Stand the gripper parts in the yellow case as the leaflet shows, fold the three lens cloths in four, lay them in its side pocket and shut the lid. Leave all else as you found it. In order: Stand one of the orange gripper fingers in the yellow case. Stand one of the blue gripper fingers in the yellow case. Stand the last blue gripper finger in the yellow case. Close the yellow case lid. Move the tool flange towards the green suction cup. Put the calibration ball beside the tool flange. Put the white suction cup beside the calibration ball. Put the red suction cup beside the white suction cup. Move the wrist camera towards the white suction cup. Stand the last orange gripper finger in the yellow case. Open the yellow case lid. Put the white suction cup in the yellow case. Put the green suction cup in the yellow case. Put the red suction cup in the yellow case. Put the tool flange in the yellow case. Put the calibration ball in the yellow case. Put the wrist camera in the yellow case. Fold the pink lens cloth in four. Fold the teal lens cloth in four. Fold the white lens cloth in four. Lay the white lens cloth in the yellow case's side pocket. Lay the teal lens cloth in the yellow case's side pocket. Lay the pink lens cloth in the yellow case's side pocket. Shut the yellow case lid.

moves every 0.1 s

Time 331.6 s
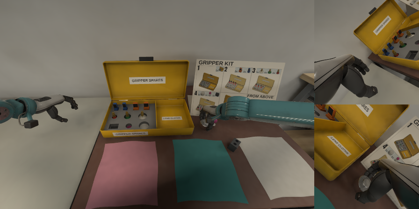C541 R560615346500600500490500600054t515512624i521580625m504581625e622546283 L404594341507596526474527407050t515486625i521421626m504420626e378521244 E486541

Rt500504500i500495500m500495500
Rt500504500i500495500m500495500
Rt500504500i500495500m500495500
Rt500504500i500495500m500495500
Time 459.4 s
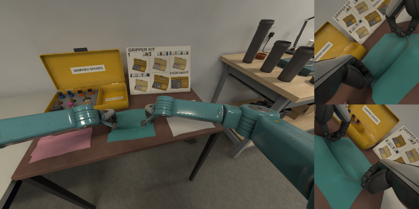C541 R492618352498600505459495591000t516543622i522555624m504555623e574569308 L445618343500600505500505400000t516457622i522444625m504447622e395549267 E486541

R499481500 L501481501
R500479501 L501479501500499500500
R499480501499500499500 L501479500499499500500i498512496
R499480501498499499500t502512495 L501480499498499500500
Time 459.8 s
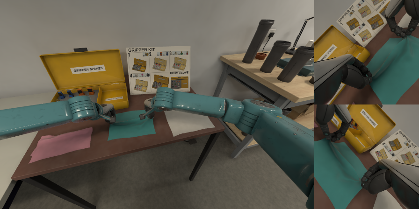C541 R491609352499600504459496591000t516543622i522555624m504555623e574565310 L446609343500600504501504400000t515457623i521444625m504447622e394544267 E486541

R499480501498499499500 L501480498498498500500e500485501
R500481501499498499500 L500482497t502486494m500502500
R500484500499498499500 L500484498499499500500
R500487501 L501487498498499500500
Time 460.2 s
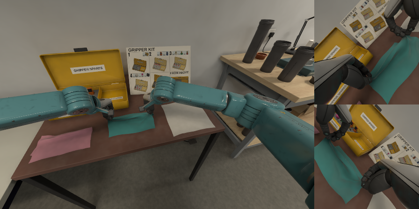C541 R491601352500600502456498590000t516544622i522555624m504555623e574561311 L446601342500600502503502400000t515457623i521445625m504448623e394539267 E486541

R500491501499500500500 L501491499i499512495
R500496500499500500500 L500495500
R500499500
Re501496501
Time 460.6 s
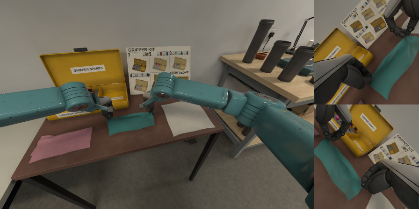C541 R491599352500600501456499590000t516544622i522555624m504555623e573560312 L446599342499600501503501400000t515457623i520444625m504448623e394538267 E486541

hold
hold
hold
hold
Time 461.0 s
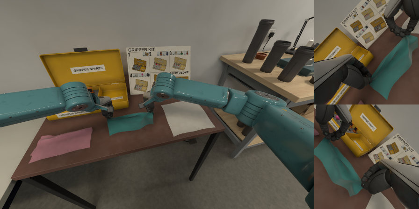C541 R491599352500600502456499590000t516544622i522555624m504555623e573559312 L446599342499600501503501400000t515457623i520444625m504448623e394538267 E486541

hold
hold
hold
hold
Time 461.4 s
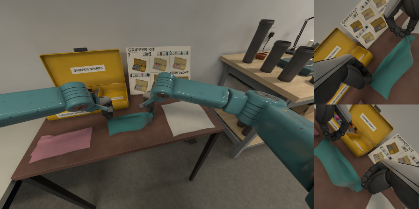C541 R491599352500600502456499590000t516544622i522555624m504555623e573559312 L446599342499600501503501400000t515457623i520444625m504448623e394538267 E486541

hold
hold
hold
hold
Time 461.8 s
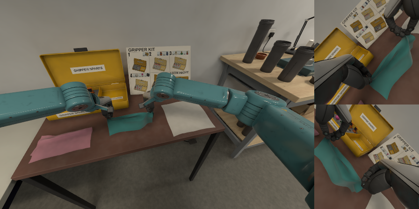C541 R491599352500600502456499590000t516544622i522555624m504555623e573559312 L446599342499600501503501400000t515457623i520444625m504448623e394538267 E486541

hold
hold
hold
hold
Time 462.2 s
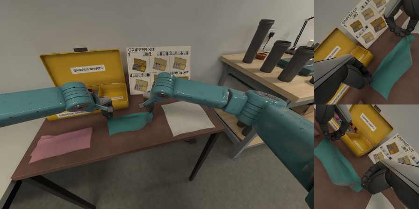C541 R491599352500600502456499590000t516544622i522555624m504555623e573559312 L446599342499600501503501400000t515457623i520444625m504448623e394538267 E486541

hold
hold
R501494497 L501494497
R502487495499500500500 L502487493499499500500
R503480492498500500500 L502481489498499499500
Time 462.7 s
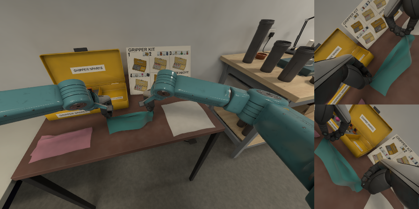C541 R492596351500600501456499590000t516544622i522555624m504555623e574558312 L446596340500600500504500400000t515457623i520445625m504448623e393536267 E486541

R504478488497499499500 L502478487498500499500
R505481484496499499500 L503481483497500499500
R506487480496500499500 L505486478496500499500e496487494
R507494476495500499500 L506493475495500499500
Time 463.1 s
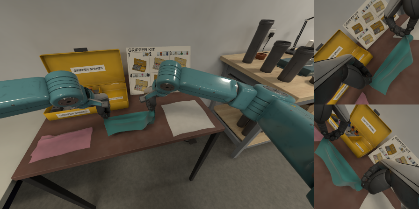C541 R494589343501600496456504590000t516544622i522555624m504555623e576555313 L448589332501600496504496400000t515457623i520444625m504448623e391532264 E486541

R507497474495500499500 L506497474495500499500
R506500473495500498500 L506501474494500499500
R506501474495500498500 L506501474494500499500
R506502474494500499500 L507501474495500499500
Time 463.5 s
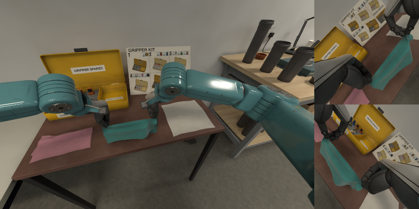C541 R497589332503599489456512589000t516544622i522555624m504555623e578555312 L451589320503599489504488401000t515457623i520445625m504448623e389531262 E486541

R507503474494500499500 L507503474495500498500
R506506475494500498500 L506506474494500498500
R506508475494500498500e504502499 L506508475494500499500e498499497
R506510476494500499500e505503498 L506510476494500499500
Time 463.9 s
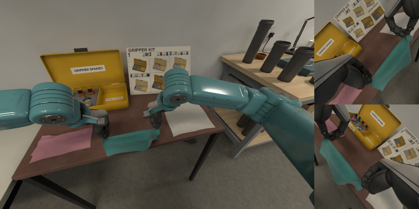C541 R500591320505598480456520588000t516544622i522555624m504555623e580556311 L454591309505598481504481402000t515457623i520445625m504448623e387531260 E486541

R506512477495500499500 L506512476494500499500
R505517479495500498500 L505516479495500499500
R504519482496500498500 L504520482496500499500
R503520487496500499500 L503521486496500499500
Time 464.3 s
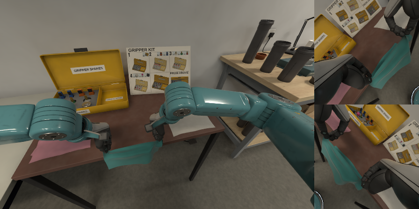C541 R502599312507596474457526586000t516544622i522555624m504555623e581560310 L456599300507596474503474403000t515457623i520445625m504448623e386534260 E486541

R503520490 L503520490497500499500
R502517493498500500500 L502516494498500499500
R501512495 L501512495
L500506497
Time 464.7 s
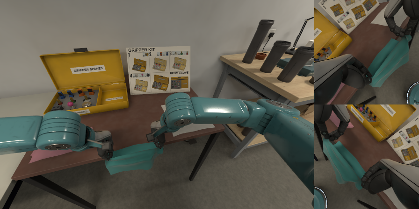C541 R503605309507596472457528586000t516544622i522555624m504555623e583564308 L457605297508596472503472404000t515457623i520445625m504448623e386538260 E486541

hold
hold
hold
hold
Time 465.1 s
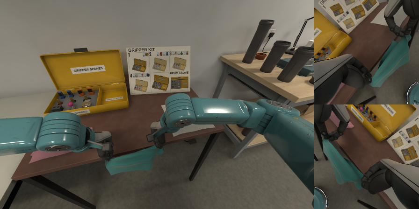C541 R503605309507596472457528586000t516544622i522555624m504555623e583564308 L457605297508596472503472404000t515457623i520445625m504448623e386538260 E486541

hold
hold
hold
hold
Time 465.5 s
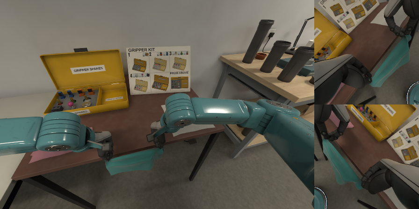C541 R503605309507596472457528586000t516544622i522555624m504555623e583564308 L457605297508596472503472404000t515457623i520445625m504448623e386538260 E486541

hold
hold
hold
hold
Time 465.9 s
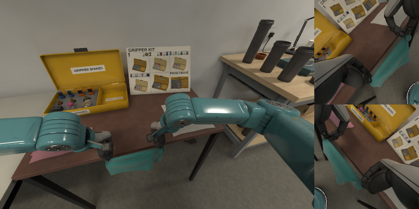C541 R503605309507596472457528586000t516544622i522555624m504555623e583564308 L457605297508596472503472404000t515457623i520445625m504448623e386538260 E486541

hold
hold
hold
hold
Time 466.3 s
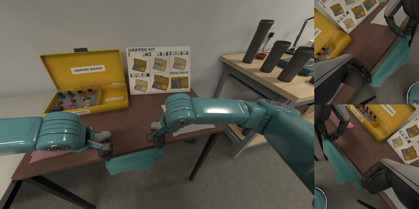C541 R503605309507596472457528586000t516544622i522555624m504555623e583564308 L457605297508596472503472404000t515457623i520445625m504448623e386538260 E486541

hold
hold
hold
hold
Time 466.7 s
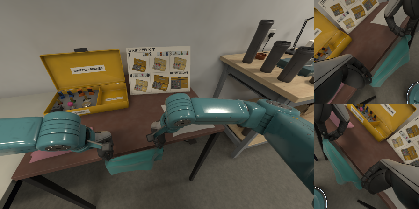C541 R503605309507596472457528586000t516544622i522555624m504555623e583564308 L457605297508596472503472404000t515457623i520445625m504448623e386538260 E486541

hold
hold
hold
hold
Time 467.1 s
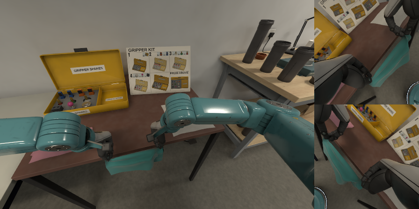C541 R503605309507596472457528586000t516544622i522555624m504555623e583564308 L457605297508596472503472404000t515457623i520445625m504448623e386538260 E486541

hold
hold
hold
R500502500500503499500 L500502501500501500500
R500503501500506497500 L500503501499502500500
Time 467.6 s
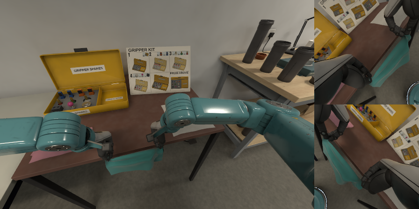C541 R503605309507596472458528586000t516544622i522555624m504555623e582564308 L457605297508596472503472404000t515457623i520445625m504448623e386539260 E486541

R500504501500509496500 L499504501499502500500
R500504501500511496500 L499504501499502499500
R500504501500512496500 L499504501499502499500
R500504501500512496500e488499504 L499504501500503499500
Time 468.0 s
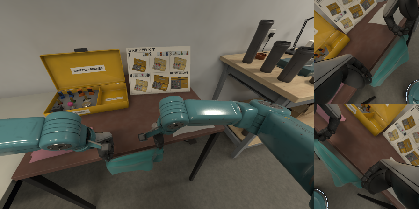C541 R503607309508595470474531592000t516544622i522555624m504555623e578565309 L457607298508595470499470405000t515457623i520445625m504448623e386539260 E486541

R500505501500512495500e489494505 L499504501500503499500
R500504501500512495500e489490506 L500505501499502499500
R500503502500511496500e490487506 L500504501499502499500
R500504502500509497500e492487506 L500504501499502499500
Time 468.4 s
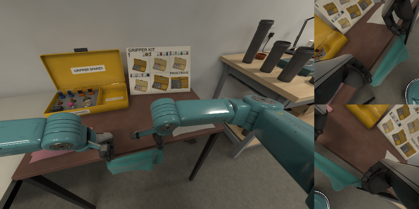C541 R503609310508595469492532594000t516544622i522555624m504555623e573562311 L456609298508595469496469405000t515457623i520445625m504448623e386541259 E486541

R500503501500507497500e493489505 L499502501500502499500
R500502500500506498500 L499502501
hold
hold
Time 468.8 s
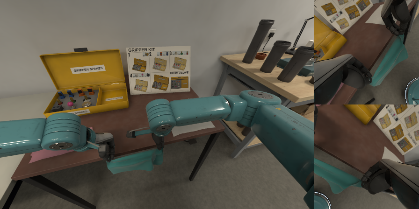C541 R503609310508594468501532595000t516544622i522555624m504555623e571559312 L456609298508595469494469405000t515457623i520445625m504448623e385541259 E486541

hold
hold
hold
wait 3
R500500501 L500500501
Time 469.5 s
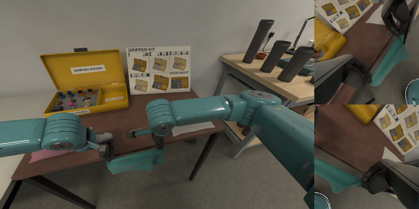C541 R503609310508594468501532595000t516544622i522555624m504555623e571559312 L456609298508595469494469405000t515457623i520445625m504448623e385541259 E486541

R499502506500499500500 L498501505499500500500
R498503511499498500500 L497503511e504497504
R497505517499497501500 L496505516499500500500
R496505520499496501500e501496501 L495506520498499500500
